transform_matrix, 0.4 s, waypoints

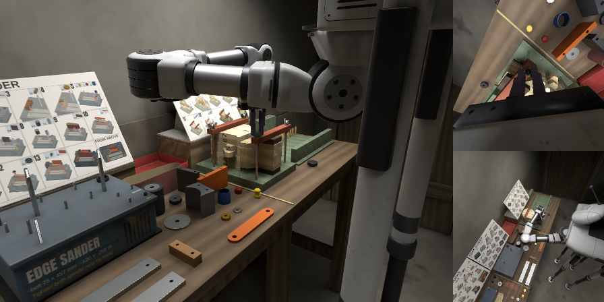R 554 -196 991, 0 0 -100, 59 81 0, 15. Base. Camera 19 550 1248, 63 -71 -33, -75 -66 -2
matrix: -0.805 0.593 0.004 0.554 0.593 0.805 -0.001 -0.196 -0.004 0.001 -1.000 0.991; gripper: 0.015
base: 0.000 0.000 0.000

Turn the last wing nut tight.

matrix: -0.785 0.620 0.009 0.555 0.620 0.785 0.005 -0.196 -0.004 0.009 -1.000 0.991; gripper: 0.045
